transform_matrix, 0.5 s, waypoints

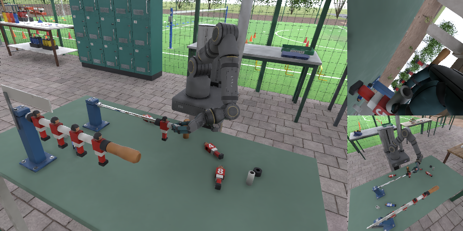R 458 73 128, 6 -97 -25, 100 7 0, 13, tips 13 27 104, 17 54 105, 3 50 105. Base. Camera 1080 378 560, -78 -40 -48, -47 88 3
matrix: -0.020 0.998 0.064 0.458 0.245 0.067 -0.967 0.073 -0.969 -0.003 -0.246 0.128; gripper: 0.013; thumb: 0.013 0.027 0.104; index: 0.017 0.054 0.105; middle: 0.003 0.050 0.105
base: 0.000 0.000 0.000

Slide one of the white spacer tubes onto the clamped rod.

matrix: -0.020 0.998 0.063 0.460 0.245 0.066 -0.967 0.025 -0.969 -0.004 -0.246 0.128; gripper: 0.000; thumb: 0.014 0.041 0.099; index: 0.017 0.043 0.101; middle: 0.003 0.045 0.103
